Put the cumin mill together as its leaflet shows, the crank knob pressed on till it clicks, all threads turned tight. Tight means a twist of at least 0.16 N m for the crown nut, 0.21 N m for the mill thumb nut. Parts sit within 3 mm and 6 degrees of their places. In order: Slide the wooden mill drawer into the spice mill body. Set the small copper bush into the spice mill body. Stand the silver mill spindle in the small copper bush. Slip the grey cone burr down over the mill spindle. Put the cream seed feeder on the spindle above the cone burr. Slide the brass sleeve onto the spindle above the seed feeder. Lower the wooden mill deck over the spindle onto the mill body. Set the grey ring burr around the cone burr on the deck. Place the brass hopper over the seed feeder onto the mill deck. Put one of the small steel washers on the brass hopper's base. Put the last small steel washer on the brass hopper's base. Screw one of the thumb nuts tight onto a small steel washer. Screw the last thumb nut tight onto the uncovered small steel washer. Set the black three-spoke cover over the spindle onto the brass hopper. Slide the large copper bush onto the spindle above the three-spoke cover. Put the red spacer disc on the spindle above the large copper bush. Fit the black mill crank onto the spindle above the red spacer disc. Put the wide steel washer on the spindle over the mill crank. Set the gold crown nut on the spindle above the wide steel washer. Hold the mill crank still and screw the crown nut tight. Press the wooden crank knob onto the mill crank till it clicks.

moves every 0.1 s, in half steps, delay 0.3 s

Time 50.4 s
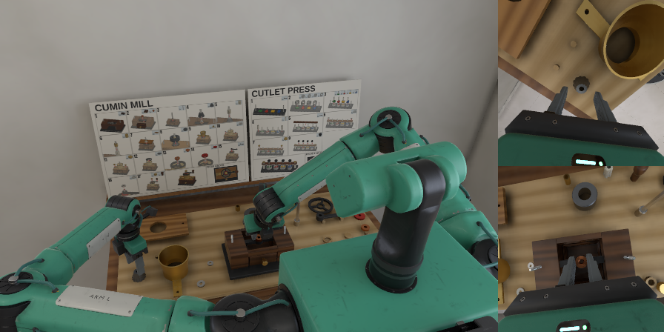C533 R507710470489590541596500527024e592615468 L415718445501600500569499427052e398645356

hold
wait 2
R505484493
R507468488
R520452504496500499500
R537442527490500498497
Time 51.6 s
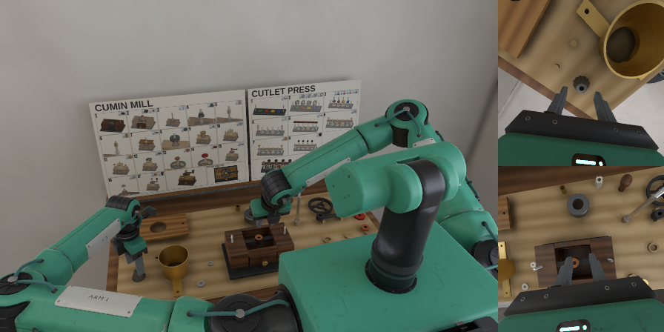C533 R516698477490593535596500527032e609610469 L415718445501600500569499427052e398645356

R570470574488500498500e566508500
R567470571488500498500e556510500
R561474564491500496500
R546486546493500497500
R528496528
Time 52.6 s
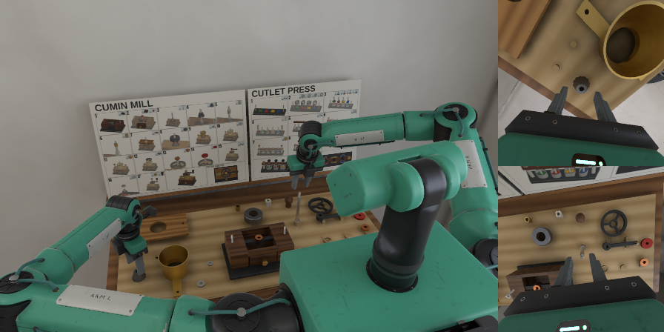C533 R542688506494598520596500528032e633612469 L415718446501600500569499427052e398644356

R501534496500510500500
R503546497
R503550499
R503552499
R503550497
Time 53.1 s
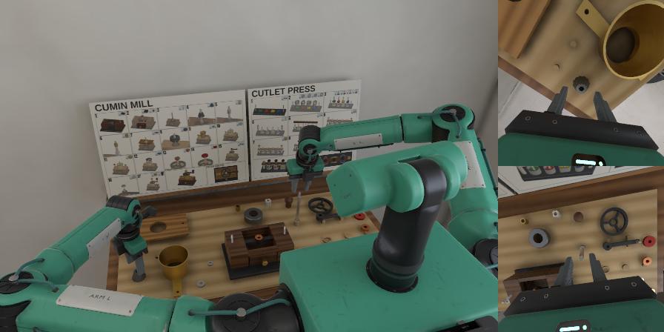C533 R542693506495598520597500524032e632614470 L415718445501600500569499427052e398644356

R503540499500500500500
R503530499
R503514499
hold
hold
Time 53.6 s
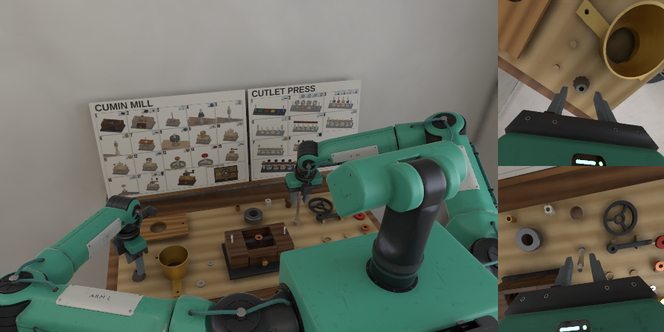C533 R542706506496598520597500523032e630621472 L415718446501600500569499427052e398644356

R503498499500500500468
Re492494499
hold
hold
hold
hold
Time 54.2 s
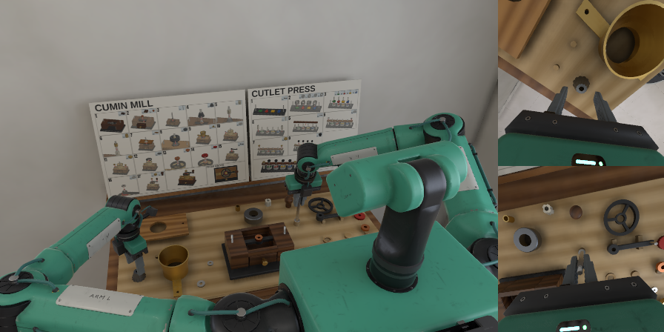C533 R542707506496598520597500523010e629620472 L415718446501600500569499427052e398645356

R503480499
R503460499
R501440496
R500430496
R494412489
R485406479
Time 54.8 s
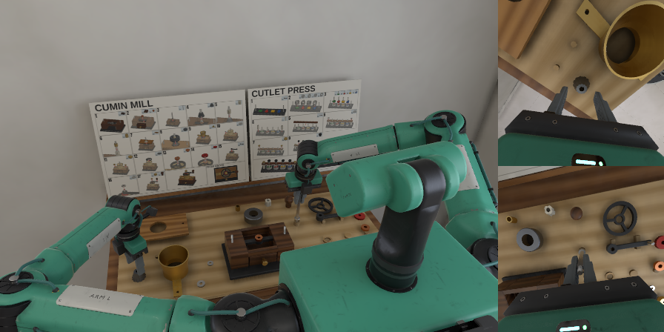C533 R542703506496598520597500523010e630618472 L415718446501600500569499427052e398645356

R462426455
R439458431
R427484418e431476495
R426498415e425480494
R428504416
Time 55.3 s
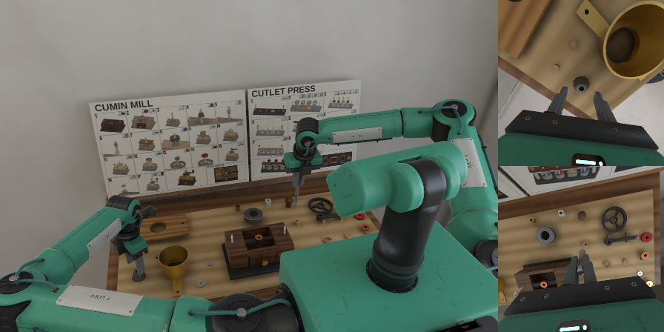C533 R538683501495598520597500523010e629609468 L415718445501600500569499427052e398645356

R427504418
R433504425
R443506433
R461508452
R479510472
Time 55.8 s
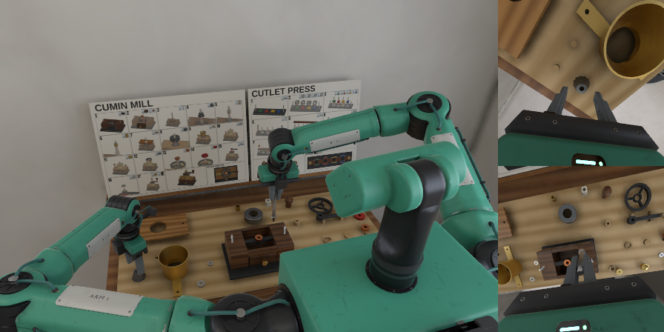C533 R517682480496598520597499523010e610604467 L415718446501600500569499427052e398645356

R494506489
hold
hold
hold
hold
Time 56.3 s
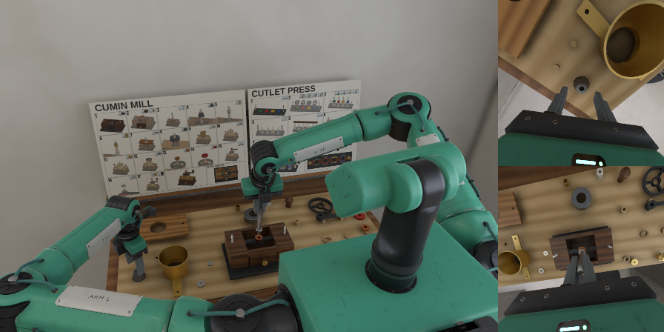C533 R507684469496598520597500523010e599604465 L415718446501600500569499427052e398644356

R503500497
R503502497
R503504497
R503508497
R503510497
R503510499
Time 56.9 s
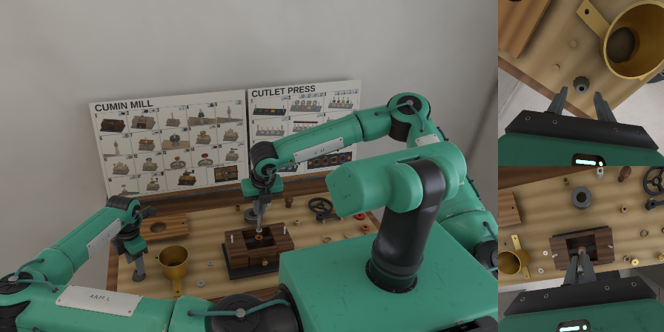C533 R507685469496598520597500523010e599605466 L415718446501600500569499427052e398645356

R503508499
R503508499
R503508499
R503510499
R503510499
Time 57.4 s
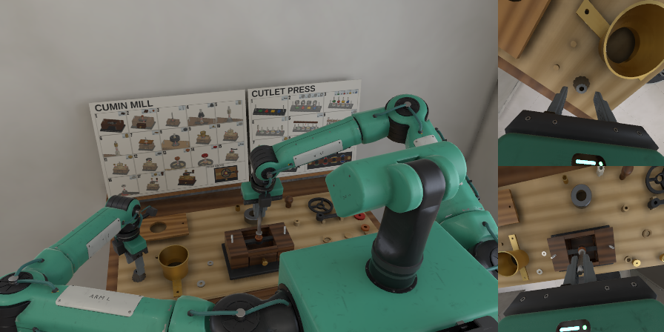C533 R507688469496598520597500523010e598606466 L415718446501600500569499427052e398645356

R503510499
R503508497
R503508497
R503506499
hold
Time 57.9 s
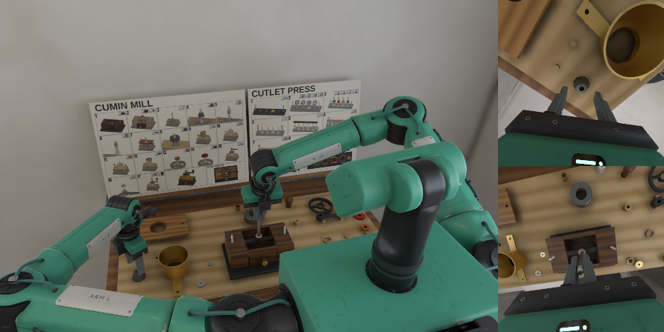C533 R507691469496598520597500523010e598607467 L415718446501600500569499427052e398645356

R503502499
hold
R503498499
hold
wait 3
R503498499500500500511
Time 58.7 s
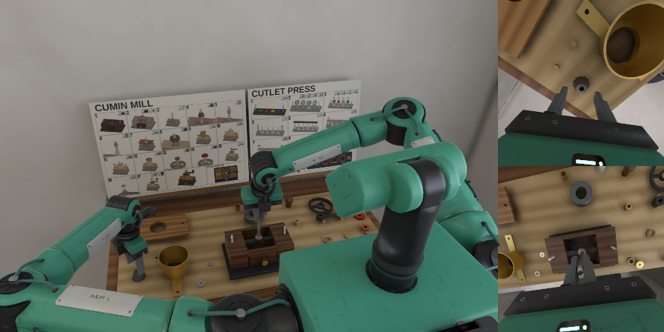C533 R507692469496598520597500523010e598608467 L415718446501600500569499427052e398645356

hold
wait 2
L503502499500496500500
L504510500500488500500
R503490497 L504522500501484503500
R505474493 L504534500501490503500
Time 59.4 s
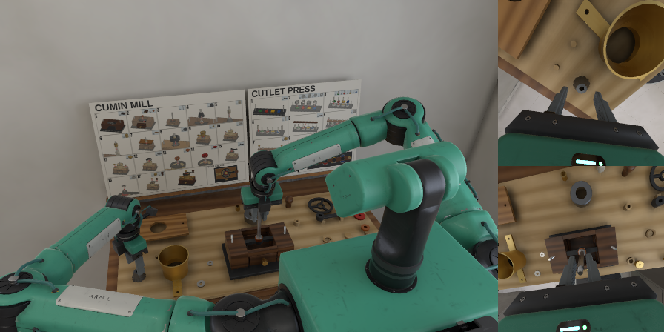C533 R507692469496598520597500523021e598608467 L415718446501600500570499428052e398645356

R505448493502500501500 L503538499500496500500
R503420497504500501500 L503532497
R503416514507500503500 L503520497
R510442547509498504500
R514484574510498502519 L502498501502500501483
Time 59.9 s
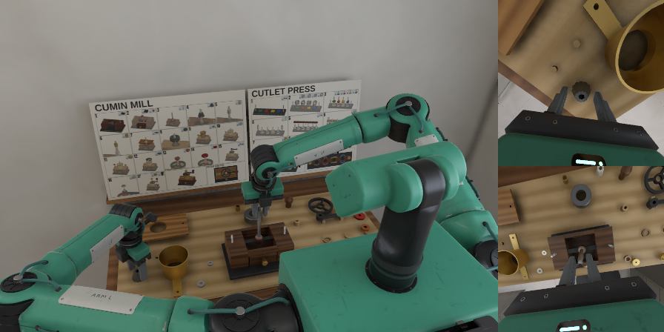C533 R508682469495598521597500523021e600603465 L415726446500600500575499434052e398647358

R517530588510498502500
R515556589507498503500
R515566588507498503500e505542519
R516566586507498503500 L503500499500500500495
R514564585507498503500
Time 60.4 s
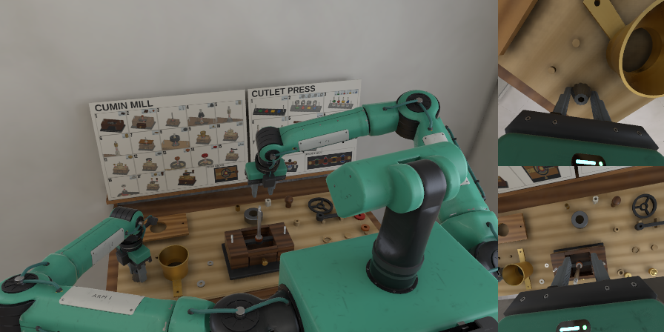C533 R510681487493596529597500525040e605606467 L415727446500600500575500434039e398647358

R516564586507500503500
R515566588508500501500
R515566588509498504500
R515566588509498504500
R517562584507498503500
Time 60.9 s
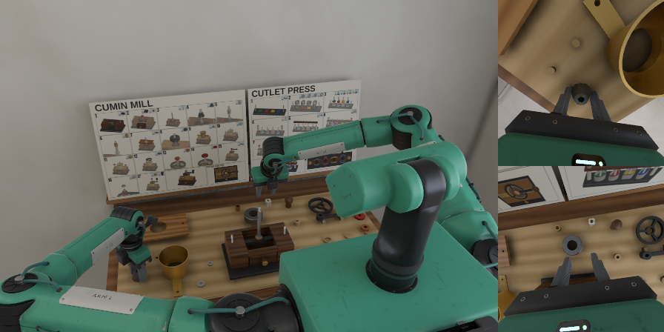C533 R514699510491594534597500526040e606618472 L415727446500600500575500434038e398647358

R514558574507498503500
R511548560
R508534540504500501500
R503520520504500501500
R502508505
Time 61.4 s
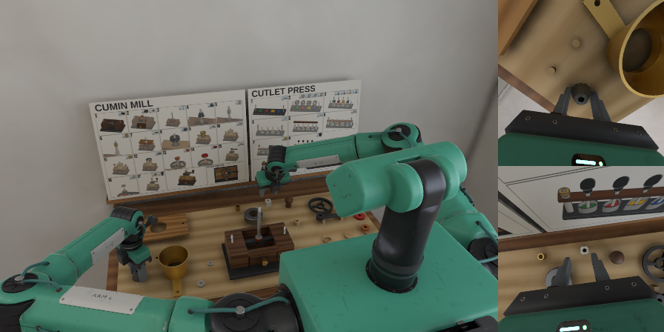C533 R517714530489591539596500528040e605629474 L415727446500600500575500434038e398647358

hold
hold
hold
L487500512
L472500523
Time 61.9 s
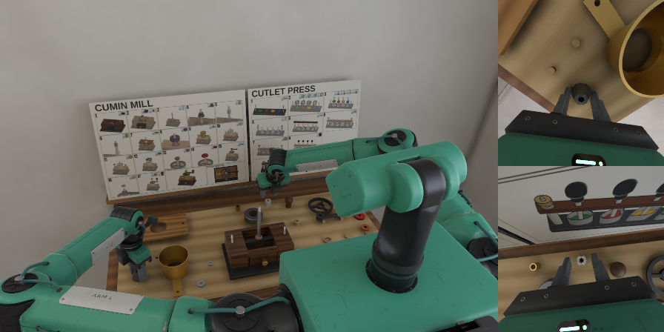C533 R518718534489591541596500528040e604634475 L415727446500600500575500434038e398647358

L459502533
L454502536
L452502535
L457502533
L465502525
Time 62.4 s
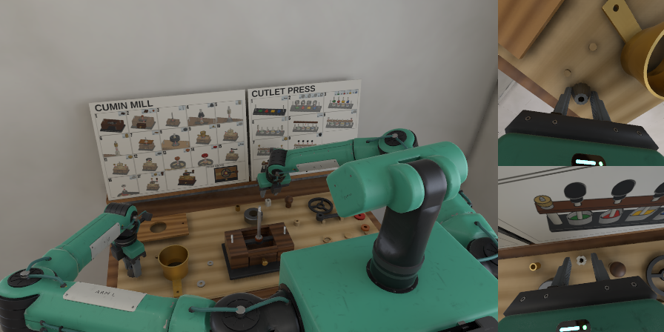C533 R518718534489591541596500528040e604634475 L409727451501600500575500434038e399648361

L476502518
L486502509
hold
hold
hold
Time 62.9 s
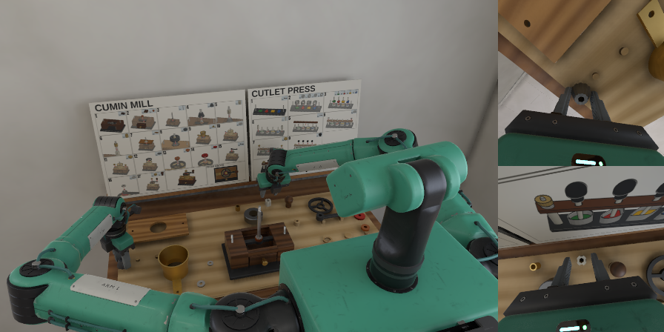C533 R518718534489591541596500528040e604634475 L399727458501600500575500434038e400649368

L503498499500500500500
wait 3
L503496499
hold
R503498499
hold
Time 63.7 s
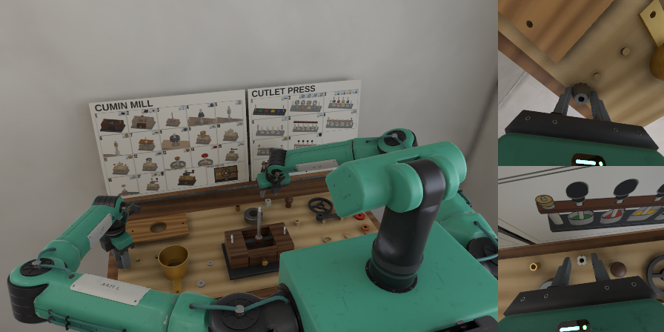C533 R518718534489591541596500528040e604634475 L399727458501600500575499434038e400649368

hold
L503498499500500500513
hold
hold
hold
hold
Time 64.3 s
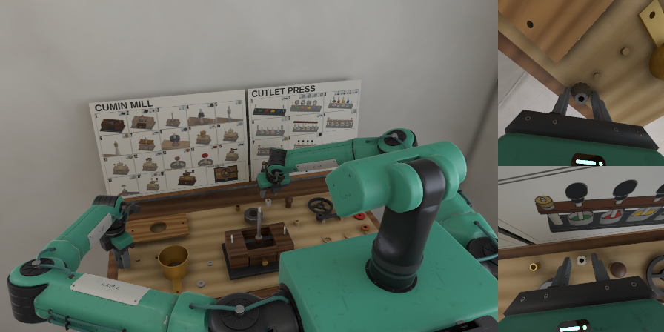C533 R518718534489591541596500528040e604634475 L399727458501600500575499434050e400649368

hold
L501498498499494502500
L501502498499482502500
L501502498501468503500
L503498499502458501500
L503494499500452500500
L503494499499448502500
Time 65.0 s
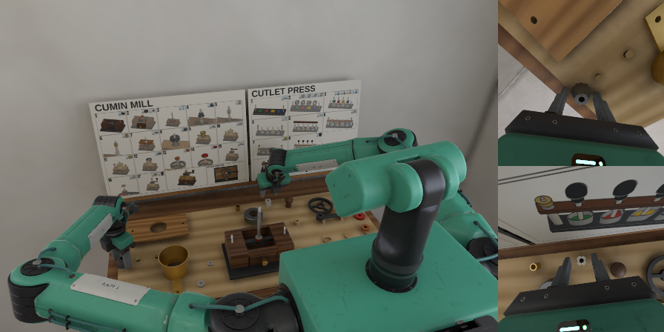C533 R518718534489591541596500528040e604634475 L399727458500600500580500441050e400649368

L503496499500448500500
L503496499503448499500
L503496499508450497500
L504496500514454492500
L505500498524462488500
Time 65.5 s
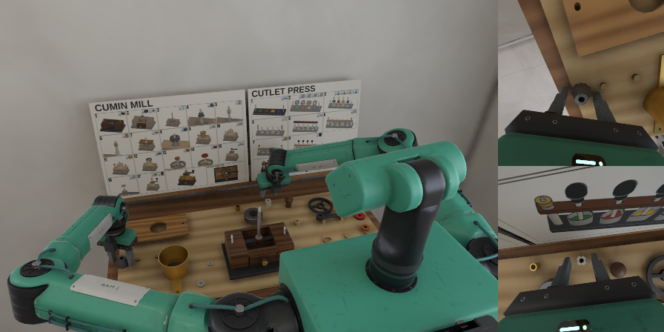C533 R518718534489591541596500528040e604634475 L399727459501600501599499487050e400649368

L505502498536470484500
L503500499543474483500
L500498500545474483500
L502496501544474487500
L500496500539476489500
